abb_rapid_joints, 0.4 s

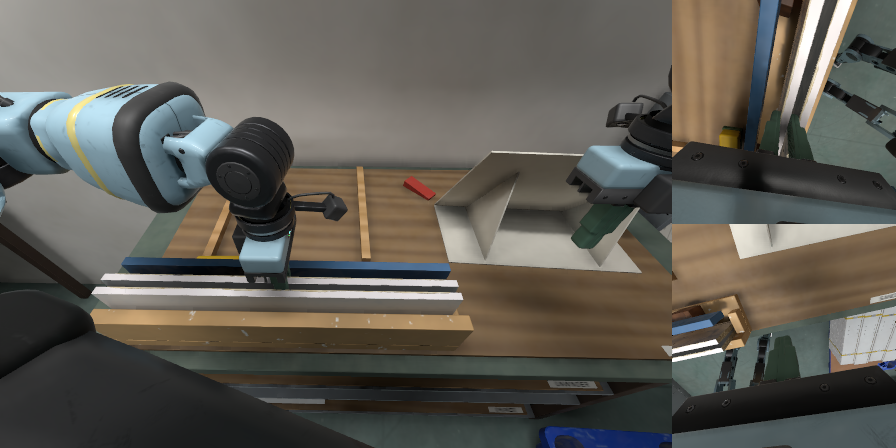R joints 132 40 -95 94 106 -99 37, 511 -219 1046, -8 -3 -100, 30 -95 0, 0. L joints 124 48 -96 130 97 -86 9, 370 175 956, -5 -2 -100, -95 -30 5, 12. Torso joints 416. Base. Head 18 47. Camera 185 25 1322, 65 22 -73, 32 -95 0
T_ROB_R: MoveAbsJ [132.1,39.9,-95.2,94.0,105.7,-98.7,36.8], vmax, fine, tool0;
T_ROB_R: g_MoveTo 0.0;
T_ROB_L: MoveAbsJ [123.7,47.7,-95.7,129.7,97.0,-86.1,8.7], vmax, fine, tool0;
T_ROB_L: g_MoveTo 11.7;
Set_torso [415.6];
Set_base [0.0,0.0,0.0];
Set_head [18.5,47.0];

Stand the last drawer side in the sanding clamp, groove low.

T_ROB_R: MoveAbsJ [128.4,30.8,-95.5,94.4,104.3,-93.8,45.7], vmax, fine, tool0;
T_ROB_R: g_MoveTo 0.2;
T_ROB_L: MoveAbsJ [124.0,47.6,-95.4,129.4,97.3,-86.4,8.5], vmax, fine, tool0;
T_ROB_L: g_MoveTo 26.7;
Set_torso [413.9];
Set_base [0.0,0.1,0.0];
